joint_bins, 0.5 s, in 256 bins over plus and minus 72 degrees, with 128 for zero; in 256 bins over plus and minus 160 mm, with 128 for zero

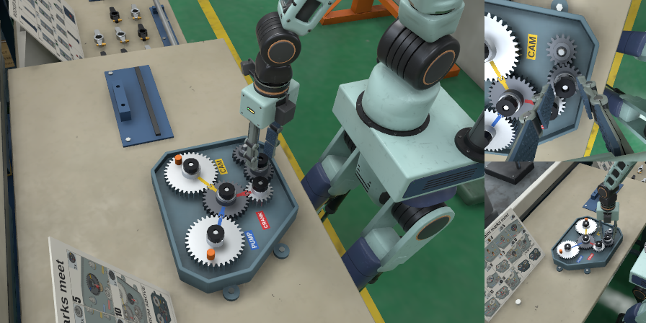R joints -12 9 -20 145 6 26 -127, 299 -32 101, 0 0 -100, -91 -41 1, 40. Torso joints 405. Base. Camera 605 551 828, -27 -60 -75, -94 34 7

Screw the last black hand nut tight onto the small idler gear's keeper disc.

128 128 128 128 128 128 128 34 128 128 128 128
